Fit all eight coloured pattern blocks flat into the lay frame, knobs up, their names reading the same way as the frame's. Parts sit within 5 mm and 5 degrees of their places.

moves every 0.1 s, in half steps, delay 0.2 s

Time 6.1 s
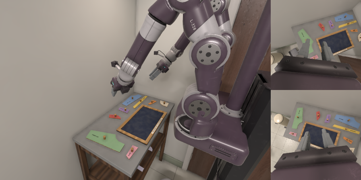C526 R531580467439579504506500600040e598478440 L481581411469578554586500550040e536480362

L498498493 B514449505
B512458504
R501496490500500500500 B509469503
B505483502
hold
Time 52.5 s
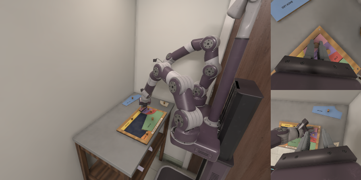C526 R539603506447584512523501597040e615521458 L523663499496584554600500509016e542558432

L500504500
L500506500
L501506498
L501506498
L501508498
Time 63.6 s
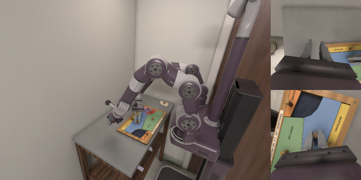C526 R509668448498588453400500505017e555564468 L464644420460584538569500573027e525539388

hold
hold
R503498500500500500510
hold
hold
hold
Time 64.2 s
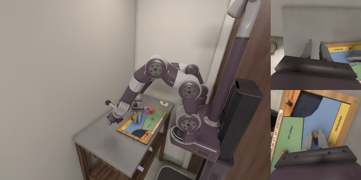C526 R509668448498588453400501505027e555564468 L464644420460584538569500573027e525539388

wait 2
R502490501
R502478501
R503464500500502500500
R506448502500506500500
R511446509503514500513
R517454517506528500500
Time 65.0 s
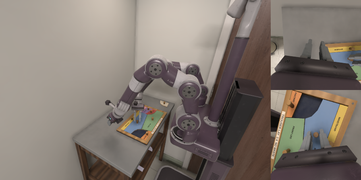C526 R509663448498588453400501506027e558559468 L464644420460584538569500573027e525539388

R525470526507544498500
R531488534505556497500
R534498537505562497500
R535500540507564495500
R535500540507566495500
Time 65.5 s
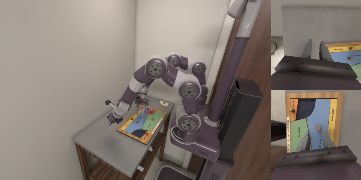C526 R515655455482591462410501543040e570547468 L464644420460584538569500573027e525539388

R536500538507566495500
R537500539505566494500
R536500538504566495500
R535500540504566495500
R537500539504566495500
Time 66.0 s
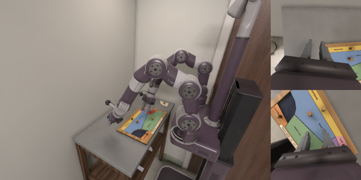C526 R524655466469593482452501588040e580541467 L464644420460584538569500573027e525539388

R537500539501566496500
R536500538501564496500
R535500540501566496500
R536502538501566498500
R537502539501566498500
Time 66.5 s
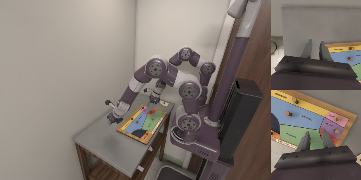C526 R534655477468595503512500599040e584537466 L464644420460584538569500573027e525539388

R537500539501566498500
R537500539501568498500
R536500538501566498500
R537500539501566498500
R536498541502566501500
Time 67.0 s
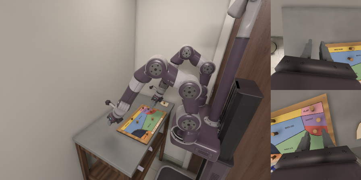C526 R544655488478595522569500573040e584536467 L464644420460584538569500573027e525539388

R537498539502566501500
R537500537503566500500
R536500538504566498500
R536498541506566500500
R536498541506566500500
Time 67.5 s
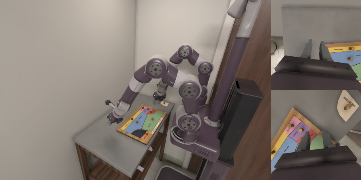C526 R555655498495595532598499519040e582536471 L464644420460584538569500573027e525539388

R536498538506566500500
R537498537506566500500
R536498538505566497500
R537498539507566495500
R537500539507566495500
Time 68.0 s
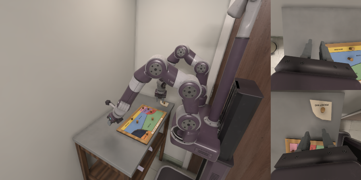C526 R565654508517593533591499458040e580537477 L464644420460584538569500573027e525539388

R536500538507566495500
R536498538505566494500
R534502534505560494500
R528508529505548494500
R520520520502536494500
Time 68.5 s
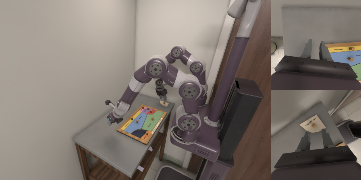C526 R574654518539590520549498413040e578541488 L464644420460584538569500573027e525539388

R512532510501520496500
R506534505501508498500
R503526500
R501514498502500501500
hold
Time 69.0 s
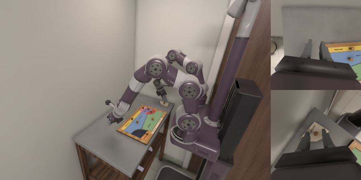C526 R578662522546588511527498404040e575549495 L464644420460584538569500573027e525539388

hold
hold
R504512501
R506524502
R504528501
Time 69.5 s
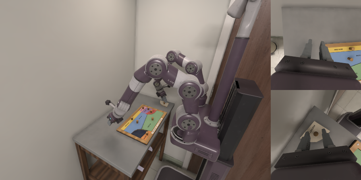C526 R578664522546588512527499404040e574550495 L464644420460584538569500573027e525539388

R503524500
R504516498
R501506498
hold
hold
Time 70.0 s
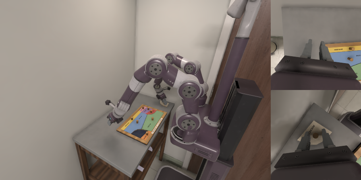C526 R579669522546588512527499404040e572554497 L464644420460584538569500573027e525539388

R501498498500500500460
hold
hold
hold
hold
hold
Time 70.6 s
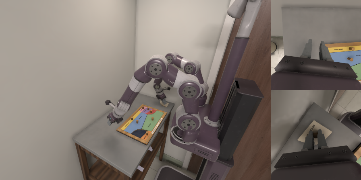C526 R579669522546588512527498404016e572554497 L464644420460584538569500573027e525539388

R503486500
R501472498
R497456495
R493446486
R483456470
R473474454
R459486437500498500500
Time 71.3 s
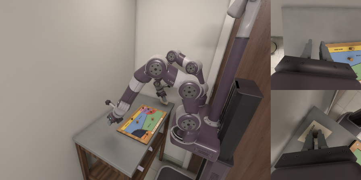C526 R577660520545588512527499404016e575546492 L465644420460584538569500573027e525539388

R452496423498492499500
R448500416497478500500
R446500418499464502500
R446498418499450502500
R448500416497438500500
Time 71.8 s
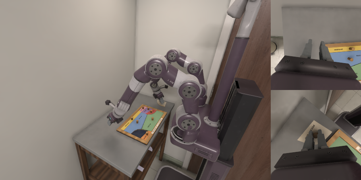C526 R565657502544588518539499408016e568544477 L464644420460584538569500573027e525539388

R446500415497432500500
R445500417497432500500
R445500417497430500500
R445500417497428500500
R445500417499430502500
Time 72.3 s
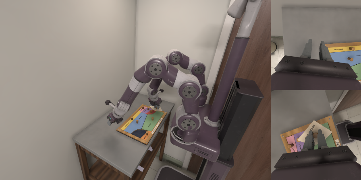C526 R550657480527588539584498445016e565544456 L464644420460584538569500573027e525539388

R445500417499430502500
R445500417497430500500
R443500415497430500500
R446500415499430502500
R444500414499428502500
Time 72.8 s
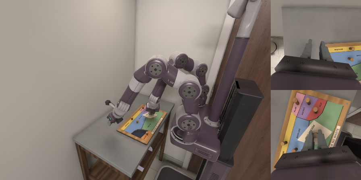C526 R535657458499588547600498507016e567544440 L464644420460584538569500573027e525539388

R446500415499428502500
R446498415499428502500
R448498419499430502500
R451498425499430502500
R462498439499428502500
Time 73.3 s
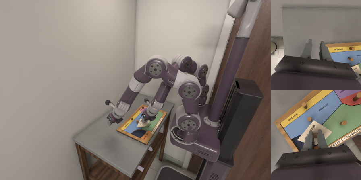C526 R520658436471589536575498567016e568546432 L464644420460584538569500573027e525539388

R475498458499428502500
R488498477497428500500
R498498490497430500500
R501498496500430500500
R504498498500430500500
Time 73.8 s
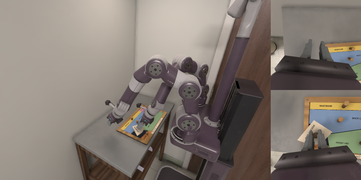C526 R511658424455589509519499598016e570546436 L464644420460584538569500573027e525539388

R506498500500430500500
R506498500500430500500
R504498498500432500500
R504498498498432499500e508530533 Le499500502
R503498500498432499500
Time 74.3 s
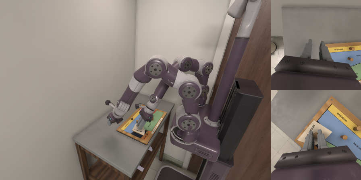C526 R511658423459589479454499589016e575551447 L464644420460584538569500573027e525539388

R504498501500432500500
R503498500499432502500
R504498498499432502500
R504498498500432500500
R503498500500432500500
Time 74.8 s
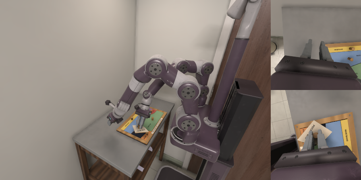C526 R511657422480589458409500543016e571557453 L464644420460584538569500573027e525539388

R504502501498440499500
R504506501498448499500e459518499
R502506501500462500500
R502506501500478500500
R503506500e487504500
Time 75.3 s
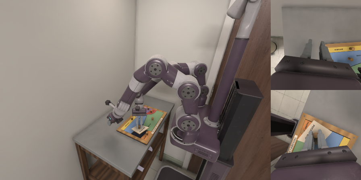C526 R512658422506588454401500487016e560563453 L464644420460584538569500573027e525539388

R503504500499498502500e492498501
R503502500e494498500
Re499500502
hold
hold
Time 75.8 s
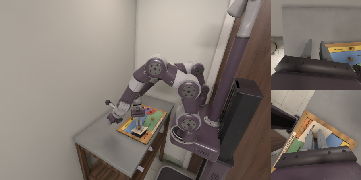C526 R512660421509588454402500480016e558563453 L464644420460584538569500573027e525538388

R503508503502500501500
R503520503e488506498 Le501500498
R502524501502500501500e487508500
R502522501e487510500
R503516500e492510501
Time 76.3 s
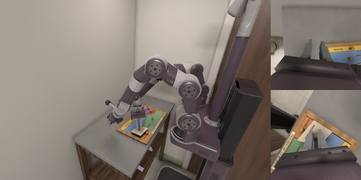C526 R512664422509589455402500480016e557564453 L464644420460584538569500573027e525539388

R503510500e496508502
R502508501e497508500
R502508501e496508502
R503506500e496506502
R503504500e499504502
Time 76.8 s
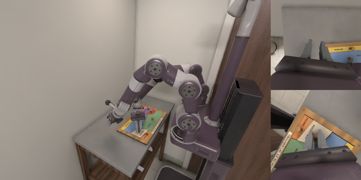C526 R511668422509589455402499480016e555566453 L464644420460584538569500573027e525539388

Re499502502
hold
hold
R503498503500500500511
hold
R503498500
